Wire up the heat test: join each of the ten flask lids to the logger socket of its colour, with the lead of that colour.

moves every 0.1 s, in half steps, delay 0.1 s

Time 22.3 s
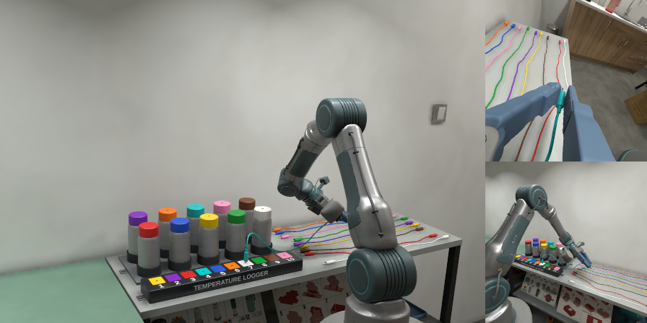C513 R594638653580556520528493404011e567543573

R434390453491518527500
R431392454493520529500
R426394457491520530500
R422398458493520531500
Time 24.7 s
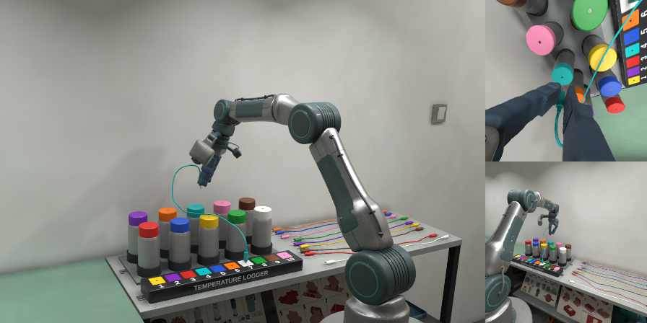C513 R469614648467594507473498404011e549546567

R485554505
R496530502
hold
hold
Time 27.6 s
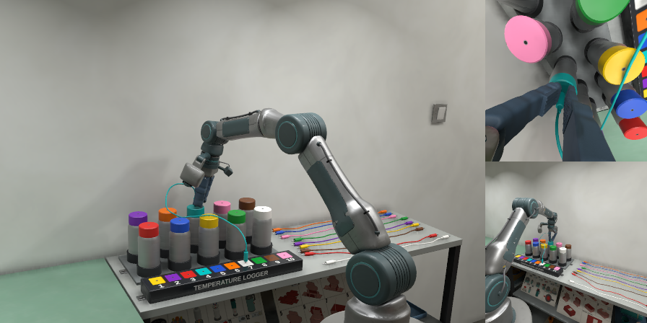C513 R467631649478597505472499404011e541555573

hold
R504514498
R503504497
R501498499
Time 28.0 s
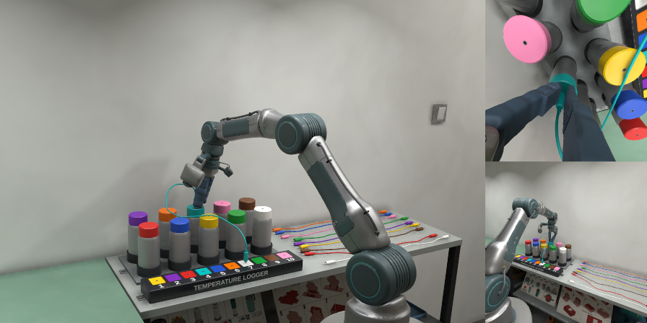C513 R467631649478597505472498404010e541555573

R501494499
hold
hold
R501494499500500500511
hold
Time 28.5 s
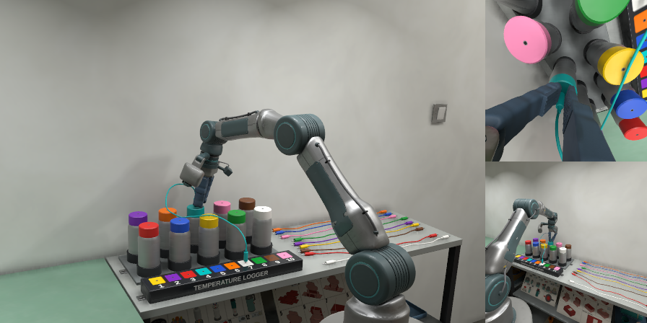C513 R467631649479598504472498404011e541555574

hold
hold
hold
R503498494
R504496490
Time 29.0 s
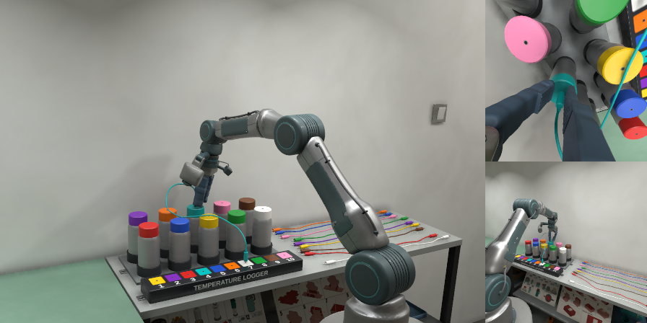C513 R467631649479598504472498404022e541555574

R515480487
R528456485
R533422481501504501500
R531404474501508501503
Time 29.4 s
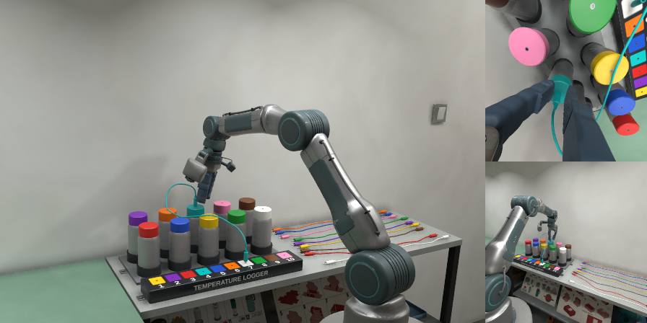C513 R471625646479598504472498404022e543552571

R532406459501516501500
R540422442501524501500
R556454421503532503500
R571484410503538503500
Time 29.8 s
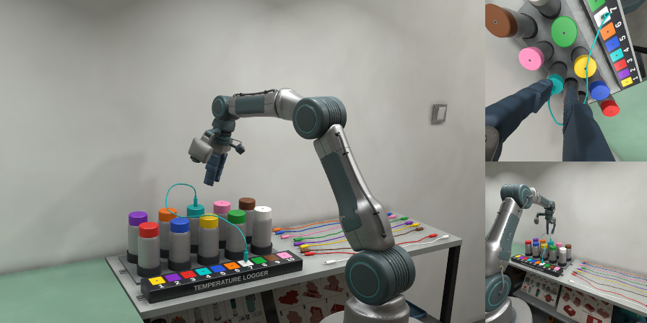C513 R478608637478597508459499409025e551542561

R579516407503540503500
R578540411503538503500
R571562416501536501500
R566576422501534501500
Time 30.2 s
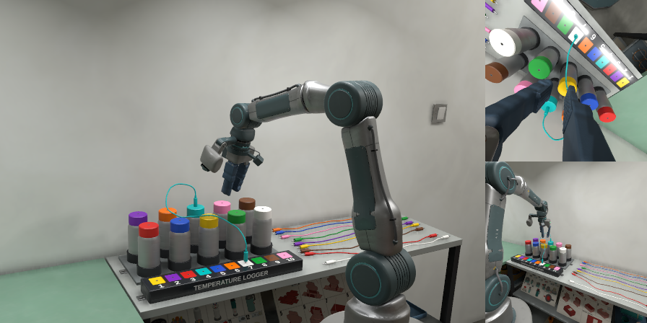C513 R494613618479596517435499424025e567530541

R559586429503530500500
R554594435503528500500
R546602444501526501500
R540606456503524503500
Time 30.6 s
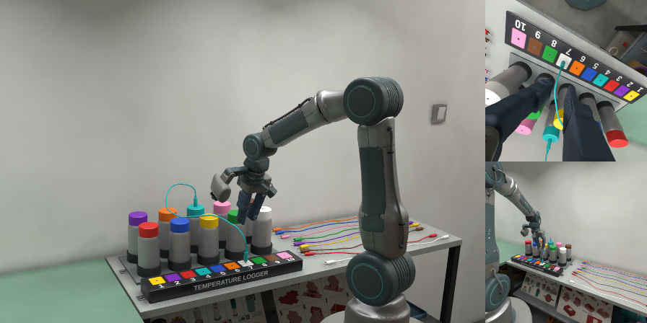C513 R505632604483596523420500440025e576527530

R530602470503520500500
R518590484503516500500
R504570501501510501500
R496548510500506500500
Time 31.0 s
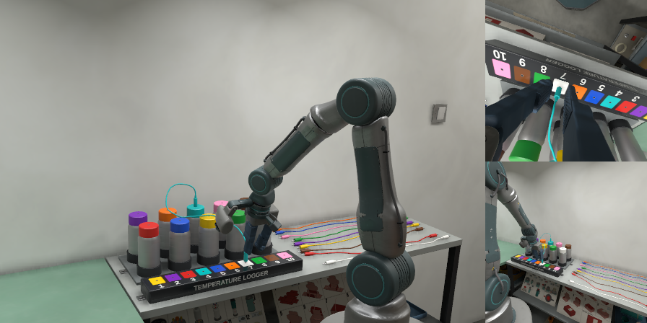C513 R510652599485595527413500451025e572528532

R496522510500502500500
hold
hold
R501498499
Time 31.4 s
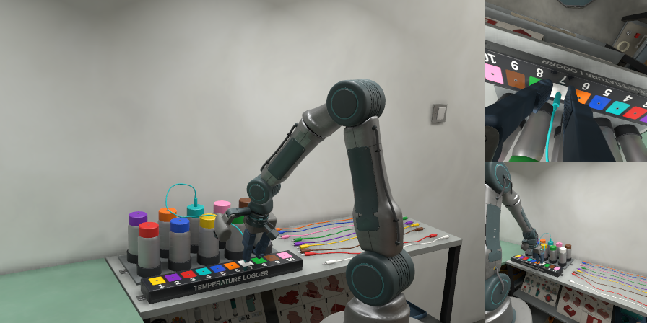C513 R509657601485595527412500452025e568529536

R501500501500500500496
R498504509
R494508519
R491512524
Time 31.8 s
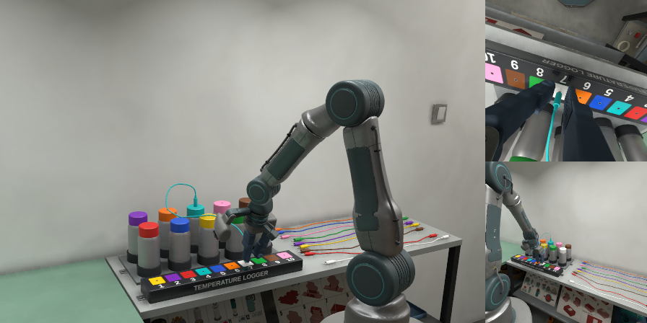C513 R509658602485595527412500452021e567530537

R493512526
R497506521
R499502516
hold
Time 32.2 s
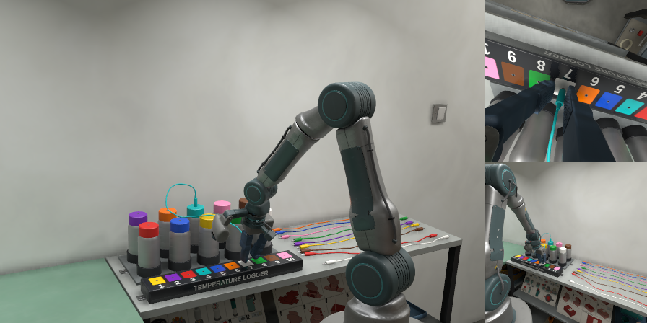C513 R507660607486595527412500452021e564531542

hold
hold
R504498501500500500479
hold
hold
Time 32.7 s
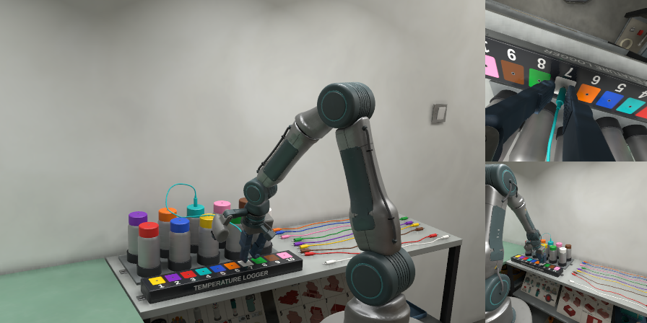C513 R507660608485595527412500452021e563532542

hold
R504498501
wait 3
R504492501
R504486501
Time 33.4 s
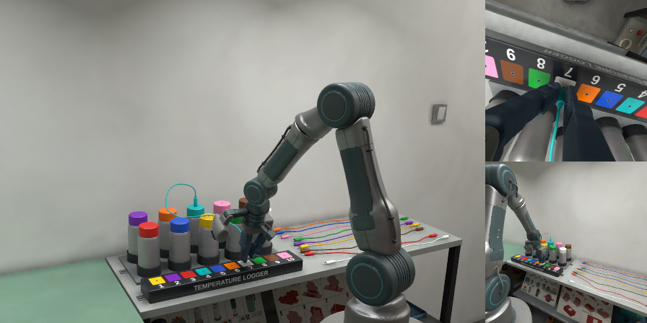C513 R507660608485595527412499452011e563532542

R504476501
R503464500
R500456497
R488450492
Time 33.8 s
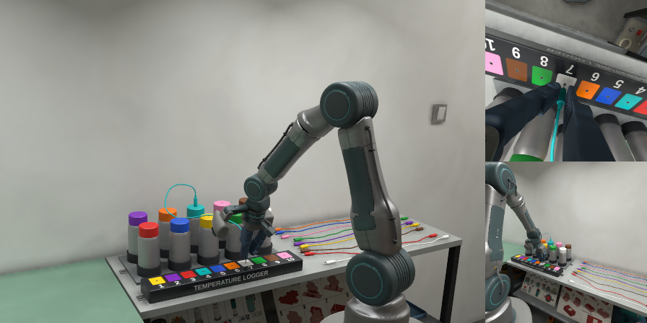C513 R507657608485595527412500452012e565531540

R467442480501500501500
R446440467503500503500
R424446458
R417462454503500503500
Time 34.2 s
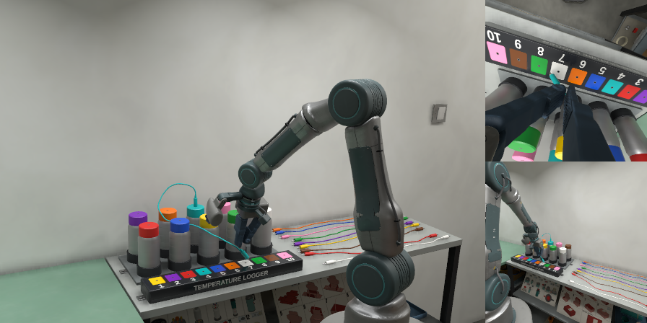C513 R501645604485595528412500453000e568529535

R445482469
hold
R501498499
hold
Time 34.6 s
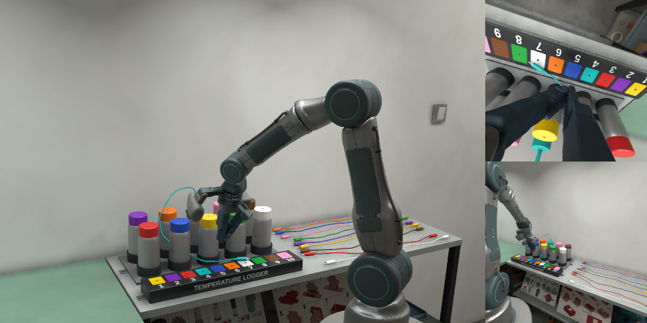C513 R489641598484594530412500453000e566529533

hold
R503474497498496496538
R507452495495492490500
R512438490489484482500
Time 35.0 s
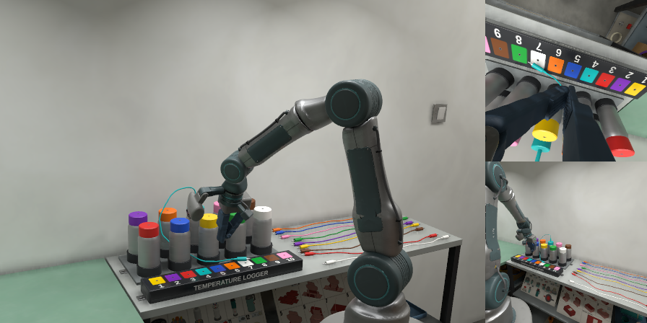C513 R489639598484594529412500452000e566529533

R516440485483474474500
R516450482480466468500
R518464481479464464500
R519482485480464463500
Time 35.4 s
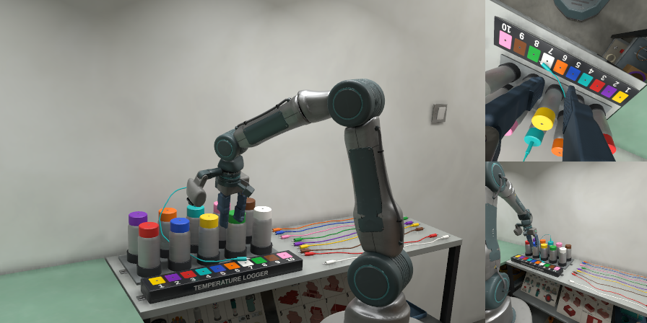C513 R492628595496598518423509437038e566529533

R519494491481464461500
R518508498483464460500
R516518504482464457500
R517528511484466455500
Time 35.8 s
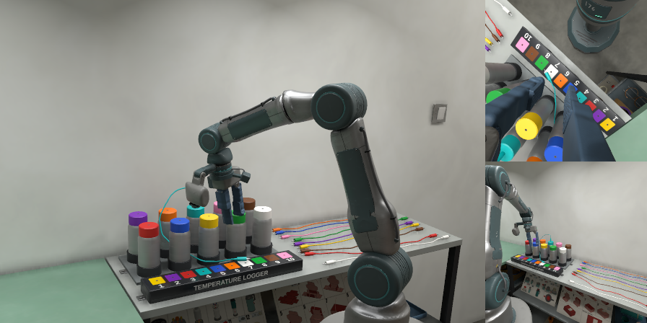C513 R495626593520598507445517418038e557533539

R516534518485466457500
R517540523488468457500
R515546528489468455500
R516552530494466454500
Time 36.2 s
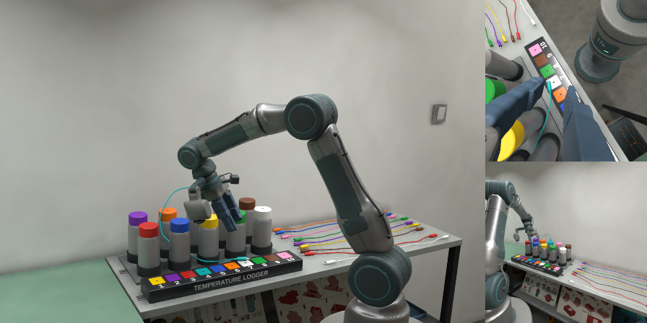C513 R498633597548588505473520406038e542541547

R516554533494466454500
R517556532497468456500
R517558532498472460500
R517550526500478470500
